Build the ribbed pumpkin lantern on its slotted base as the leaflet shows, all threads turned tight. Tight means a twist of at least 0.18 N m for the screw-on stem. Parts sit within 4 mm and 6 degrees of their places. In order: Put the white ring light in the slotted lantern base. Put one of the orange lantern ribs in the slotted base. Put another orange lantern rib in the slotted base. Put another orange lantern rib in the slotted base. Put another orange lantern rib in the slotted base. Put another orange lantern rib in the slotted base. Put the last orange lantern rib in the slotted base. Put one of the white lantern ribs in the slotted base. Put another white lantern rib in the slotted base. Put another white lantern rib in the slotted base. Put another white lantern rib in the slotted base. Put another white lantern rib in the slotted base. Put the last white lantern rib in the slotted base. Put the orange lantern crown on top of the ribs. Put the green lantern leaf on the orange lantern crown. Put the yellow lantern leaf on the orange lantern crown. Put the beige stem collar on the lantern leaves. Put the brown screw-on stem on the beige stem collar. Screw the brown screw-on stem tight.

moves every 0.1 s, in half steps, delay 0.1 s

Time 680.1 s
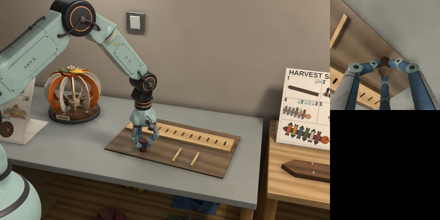C527 R485699566500600500401500515019t500482646i515509646m485509646e438573529

R500478500
R500476500
R500484500
hold
hold
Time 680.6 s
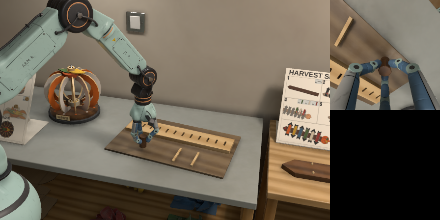C527 R485695566500600500401500515019t500482646i515509646m485508646e436570528

R491482508500496500500
R481464518500492500500
R460452536500484500500
R441448554500474500500
R431448564500470500500
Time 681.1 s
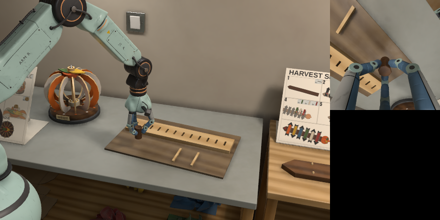C527 R479686571500600500400500505019t500482646i515509646m485508646e432566528

R429452568500470500500
R428452571500468500500
R428452569500468502500
R428452569500468502500
R426452569500468500500
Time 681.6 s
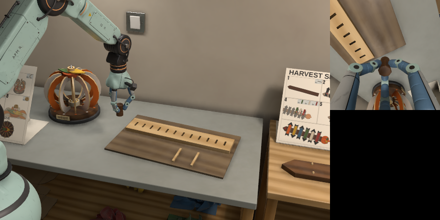C527 R460673590500600500403500476019t500482646i515509646m485508646e419560532

R428452569500468500500
R429452568500468502500
R429454566500470502500
R428452569500470500500
R428452569500468500500
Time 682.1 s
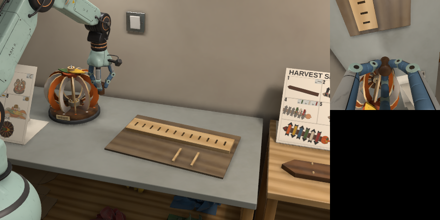C527 R440660609500600500414500448019t500482646i515509646m485508646e408560537

R429454566500468502500
R428452569500468502500
R428454569500468500500
R426454569500468500500
R429458566500470502500
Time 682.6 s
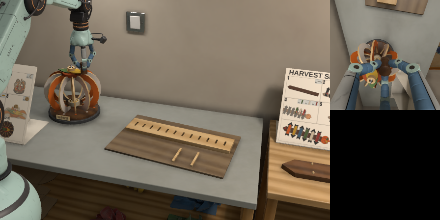C527 R420647627501600499434500425019t500482646i515509646m485508646e400564544

R436466561502474502500
R447478551502478500500
R464492533500484500500
R479504520500490502500
R492510510t500518490m522489486
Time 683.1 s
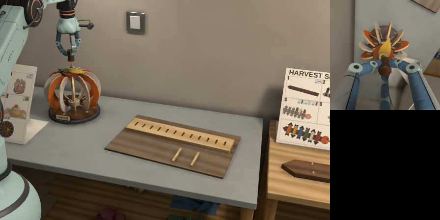C527 R406641641500600500451500413019t500482646i515509646m485508646e393576554

R498508502
R500506500
R502504500
R502504500
hold
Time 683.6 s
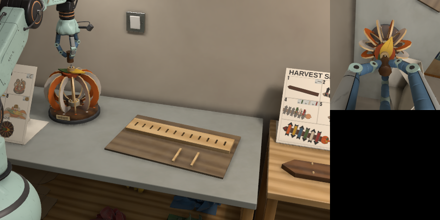C527 R406643642500600500452500413019t500483646i515509646m485509646e393577555

R500502500
hold
hold
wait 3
R500506500
R500514500
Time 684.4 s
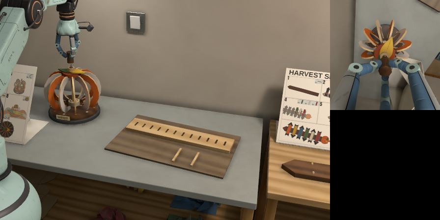C527 R406643642500600500452500413019t500483646i515509646m485509646e393577555

R500518502
R500518502
R500516500
R500514500
R500508500
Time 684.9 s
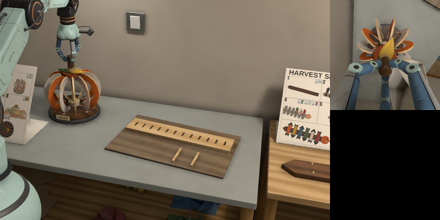C527 R406648642500600500452500413019t500483646i515509646m485509646e393578556

hold
hold
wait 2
R500504500500544500500
R500504500500590500500
R500504500500606500500
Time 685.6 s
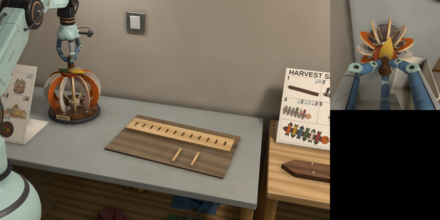C527 R406648642500600500434500425019t500483646i515508646m485509646e393578556

R500504500498610500500
R500504500498612502500i476488485m521487487
R500504500500612502500
R500504498500610500500
R498504500500612500500
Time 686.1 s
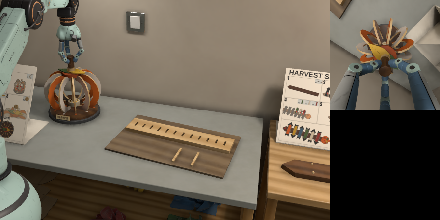C527 R406648642500600500401500516019t500483645i515509646m485509646e393578556

R498504500500612502500
R500504500500612502500
R500504500498610502500
R498504500498610500500
R498504500500612500500
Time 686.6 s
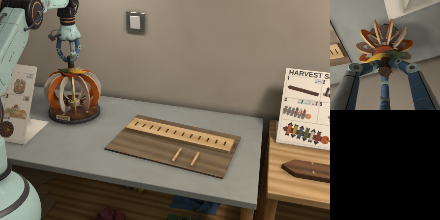C527 R406648642500600500462500592019t500483645i515509646m485509646e393578556

R500504500500612500500
R500504500500610502500
R500504500500608502500
R500504500500610502500
R500504500500610500500
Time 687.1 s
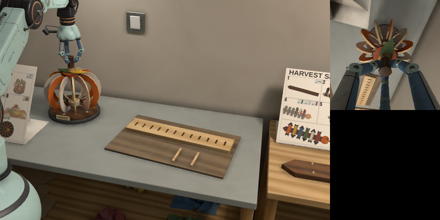C527 R406648642500600500559500581019t500483645i515509646m485509646e393578556

R500504500500610500500
R500504500500612502500
R500504500500612502500
R500504500498608502500
R500504500498610502500
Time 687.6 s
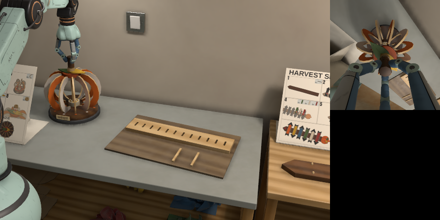C527 R406648642500600500600500491019t500483645i515509646m485509646e393578556

R500504500500608500500
R500504500500610500500
R500504500500610500500
R500504500500612502500
R500504500500604502500
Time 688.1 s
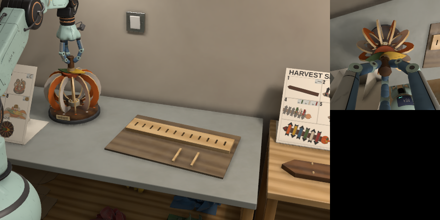C527 R406648642500600500545500411019t500483645i515509646m485509646e393578556

R500504500500564500500
R500504500500524500500
hold
hold
R500504500498492500500t500513494i482490490m517491491
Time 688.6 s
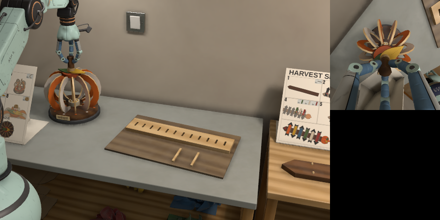C527 R406648642500600501508501400019t500483645i515509646m485509646e393578556

R500504500498476500500t500505498i493496497m506497497
R500504500500442498500t500499500i501500500m499501500
R498504500500410498500t500497500i503501500m498502500
R498504500500396500500t500495500i504502500m497503500
R500502500500392500500i503501500m497502500
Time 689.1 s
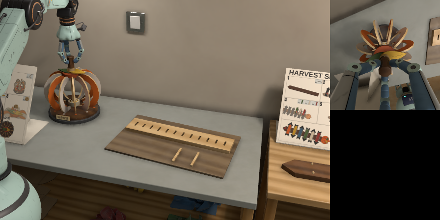C527 R406649642500600500555499416024t500480646i518511646m483510646e393579556

R502500500500390500500t500499500
R500500500500394500500t500499500i502501500m498501500
R500500500500394500500t500499500i502501500m498501500
R500498500500390500500t500498500i502501500
R500500500500392500500
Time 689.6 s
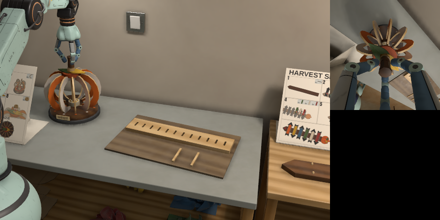C527 R406649642500600500600500503032t500476646i521512646m479512646e393578556

R500500500500392500500t500499501m499500501
R500500500500392500500
R500500500502392498500
R500500500502392498500
R500500498500392500500
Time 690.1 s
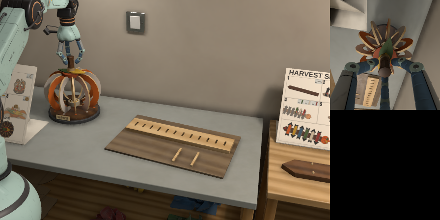C527 R406648642500600501551499586034t500475647i522513646m478512647e393578556

R500502500498390500500
R500502500500392498500
R500500500500394498500
R500498500500392500500
R500502500500392500500
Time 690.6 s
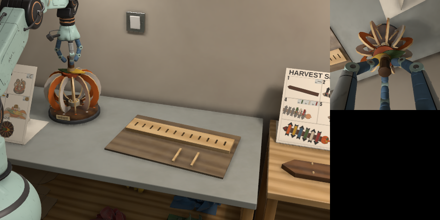C527 R406648642500600500454500589034t500475647i522513646m478512647e393578556

R500500500500392498500
R500500500500392498500
R500500500500390500500
R500500500500390500500
R500500500500390498500
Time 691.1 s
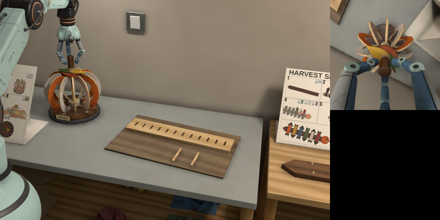C527 R406649642500600500400500507034t500475647i522513646m478512647e393578556

R500500500500394498500
R500500500500392500500
R500500500500392500500
R500500500502400500500
R500500500502438500500
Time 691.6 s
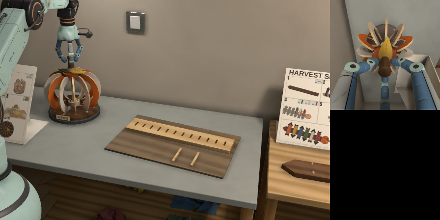C527 R406649642500600500440500420034t500475647i522513646m478512647e393579556

R500500500500476500500
hold
hold
Rt500507500i495497500m506497500
Rt500503499i498499499m503498499
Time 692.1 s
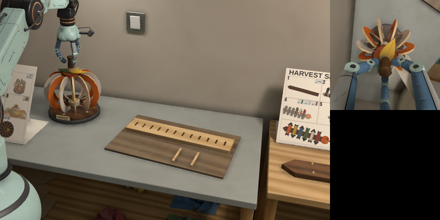C527 R406649642500600500457500410034t500475647i521513646m478512647e393578556

Rt500509497i490494496m511494495
Rt500505500i496498500m505497500
Rt500499501i501500501m500500501
Rt500505497i494496497m506496497
Rt500513493i484491491m516491490
